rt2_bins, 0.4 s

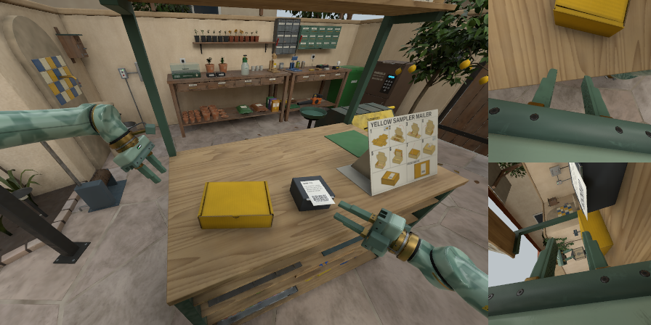R 464 -281 117, 73 68 -9, -10 -2 -99, 38. L 575 279 161, 2 -42 -91, -100 -1 -2, 38. Base. Head 0 37. Camera 174 0 514, 80 0 -60, 0 -100 0

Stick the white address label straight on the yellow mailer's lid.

0 133 124 120 128 130 128 188 130 115 127 137 126 128 167 128 128 128 128 128
